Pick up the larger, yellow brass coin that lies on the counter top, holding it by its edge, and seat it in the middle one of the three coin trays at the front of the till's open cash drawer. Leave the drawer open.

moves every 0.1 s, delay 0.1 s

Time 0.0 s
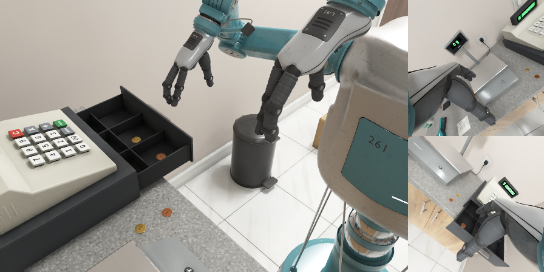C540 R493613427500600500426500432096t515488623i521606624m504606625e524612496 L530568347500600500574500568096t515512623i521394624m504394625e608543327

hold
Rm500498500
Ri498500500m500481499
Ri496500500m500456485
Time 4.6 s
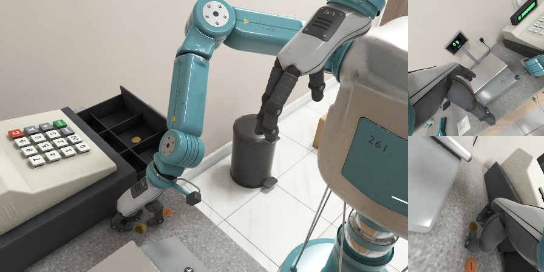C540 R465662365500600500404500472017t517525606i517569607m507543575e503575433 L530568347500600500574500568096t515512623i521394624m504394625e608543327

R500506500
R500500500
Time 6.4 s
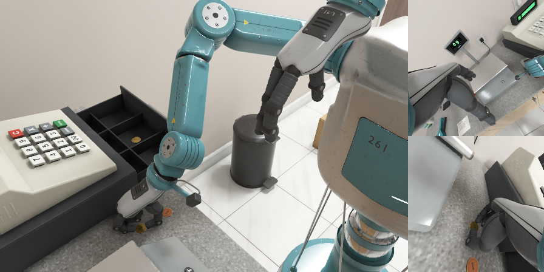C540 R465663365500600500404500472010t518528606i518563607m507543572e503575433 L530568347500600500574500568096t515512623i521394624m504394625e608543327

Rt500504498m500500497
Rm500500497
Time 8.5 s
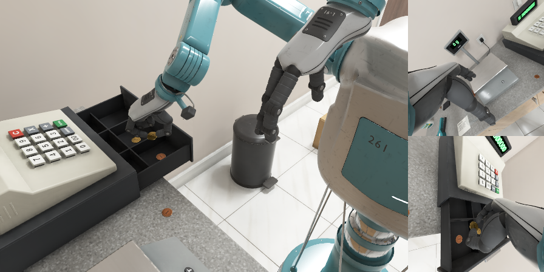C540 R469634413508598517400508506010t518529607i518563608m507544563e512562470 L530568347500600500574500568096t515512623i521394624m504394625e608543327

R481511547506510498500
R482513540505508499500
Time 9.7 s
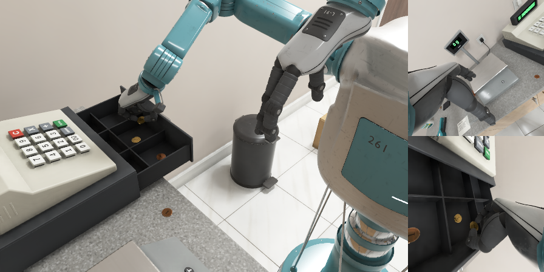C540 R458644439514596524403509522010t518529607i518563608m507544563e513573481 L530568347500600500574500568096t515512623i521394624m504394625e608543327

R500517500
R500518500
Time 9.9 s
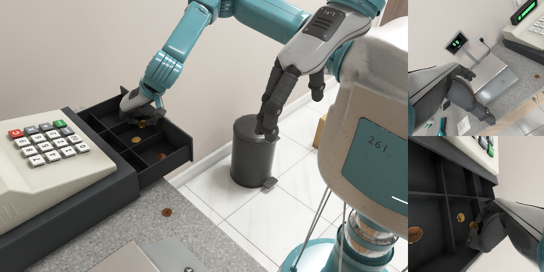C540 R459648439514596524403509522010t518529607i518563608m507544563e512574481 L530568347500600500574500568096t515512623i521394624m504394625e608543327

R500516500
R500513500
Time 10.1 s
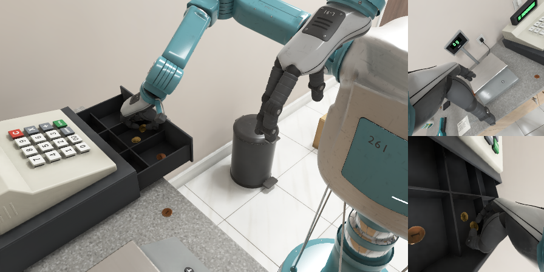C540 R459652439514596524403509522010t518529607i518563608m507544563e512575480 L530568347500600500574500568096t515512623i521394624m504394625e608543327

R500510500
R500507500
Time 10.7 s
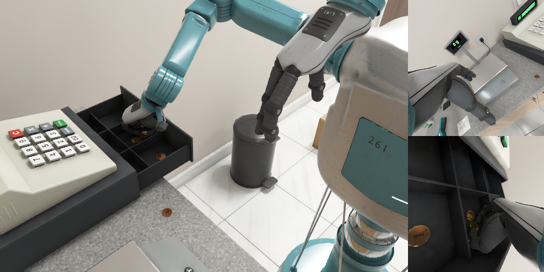C540 R458657439514596524403509522010t518529607i518563608m507544563e511576478 L530568347500600500574500568096t515512623i521394624m504394625e608543327

Rt500501499i500497498
Rt499500500i500499500
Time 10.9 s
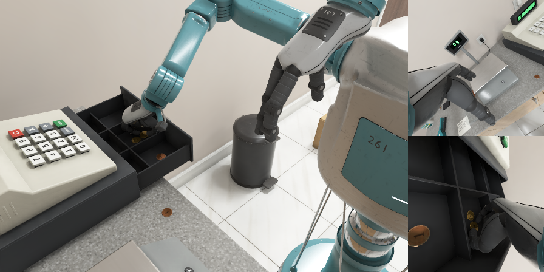C540 R458657439514596524403509522010t518529607i518563608m507544563e511576478 L530568347500600500574500568096t515512623i521394624m504394625e608543327

Rt500499500i500501500
Rt500498500i500502500
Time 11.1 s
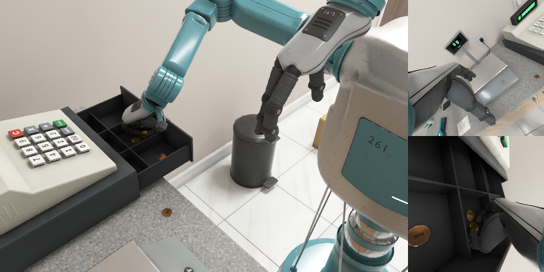C540 R459657439514596524403509522010t518529607i518563608m507544563e511576478 L530568347500600500574500568096t515512623i521394624m504394625e608543327

Rt500498500
Rt500499500i500502500m500499505
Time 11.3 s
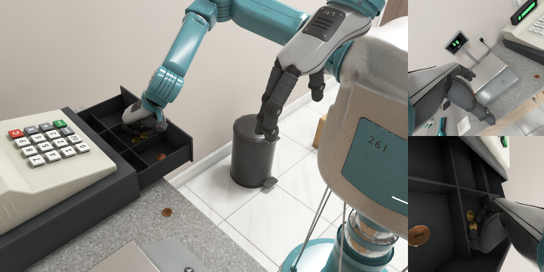C540 R459657439514596524403509522011t518528607i518564608m507544563e511576478 L530568347500600500574500568096t515512623i521394624m504394625e608543327

R500498500m500498507
R500493500m500499509
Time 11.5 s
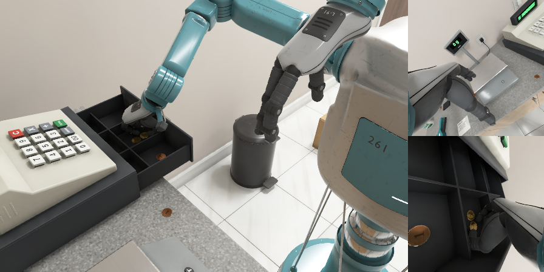C540 R459657439514596524403509522012t518527607i518565608m507544564e511576478 L530568347500600500574500568096t515512623i521394624m504394625e608543327

R500484500
R500476500m500501504
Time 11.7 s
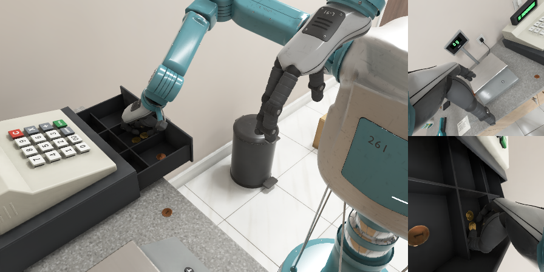C540 R459656439514596524403509522012t518527607i518566608m507543568e511576479 L530568347500600500574500568096t515512623i521394624m504394625e608543327

R500467499
R499459499
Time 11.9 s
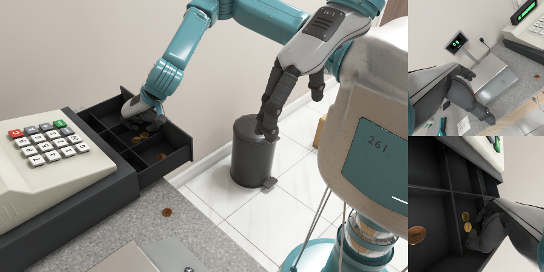C540 R459651439514596524403509522012t518527607i518566608m507543573e512575480 L530568347500600500574500568096t515512623i521394624m504394625e608543327

R499456499t499495500i499505500
R499458499t499493501i499507500m500500501
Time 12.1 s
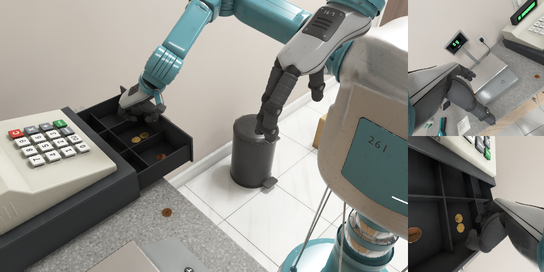C540 R458642439514596524403509522013t518527607i518566608m507544573e514573482 L530568347500600500574500568096t515512623i521394624m504394625e608543327

R499465499
R499473499t499497499
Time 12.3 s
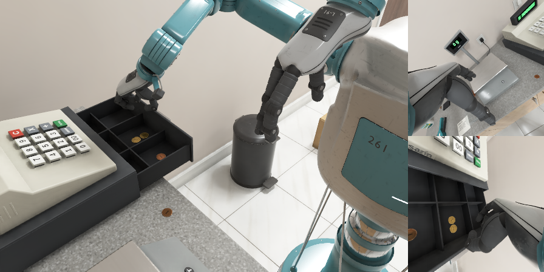C540 R458633439514596524403509522019t517523607i517570608m507544574e515570482 L530568347500600500574500568096t515512623i521394624m504394625e608543327

R499482499t500499499
hold
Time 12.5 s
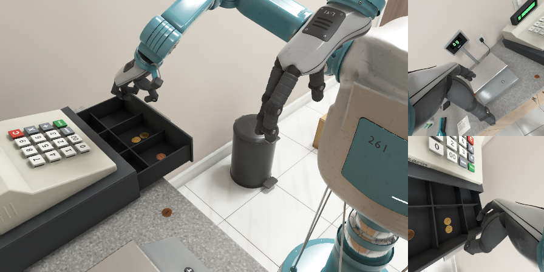C540 R458627438514596524403509522023t517521607i517573608m507543574e516568482 L530568347500600500574500568096t515512623i521394624m504394625e608543327

hold
R500500500
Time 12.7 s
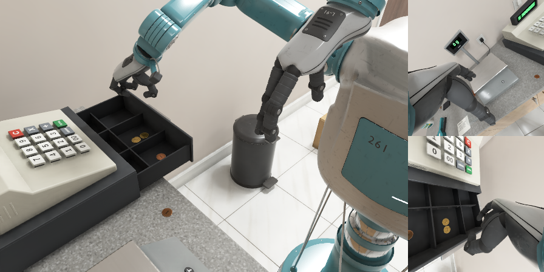C540 R458625438514596524403509522023t517520606i517573608m507543574e516567482 L530568347500600500574500568096t515512623i521394624m504394625e608543327

hold
R500500500
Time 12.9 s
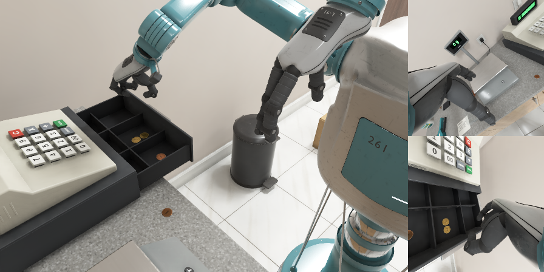C540 R458625438514596524403509522023t517520606i517573608m507543574e516567482 L530569347500600500574500568096t515512623i521394624m504394625e608543327

hold
hold
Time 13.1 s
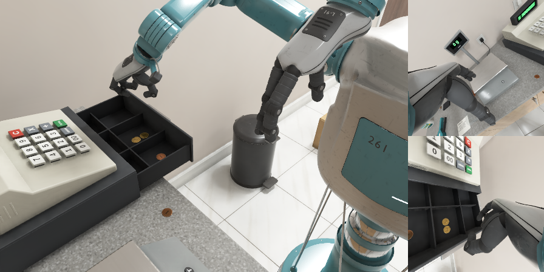C540 R458625438514596524403509522023t517520606i517573608m507543574e516567482 L530568347500600500574500568096t515512623i521394624m504394625e608543327

hold
hold
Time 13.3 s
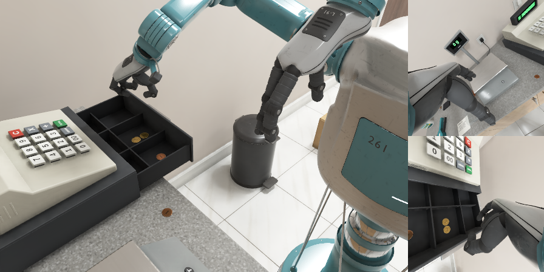C540 R458625438514596524403509522023t517520606i517573608m507543574e516567482 L530568347500600500574500568096t515512623i521394624m504394625e608543327

hold
hold
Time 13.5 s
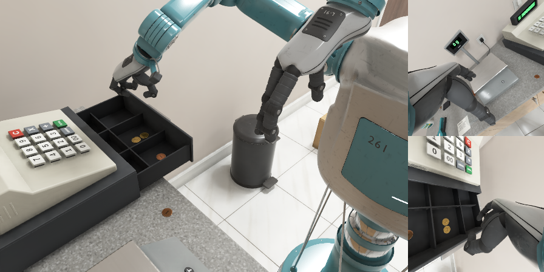C540 R458625438514596524403509522023t517520606i517573608m507543574e516567482 L530568347500600500574500568096t515512623i521394624m504394625e608543327

done
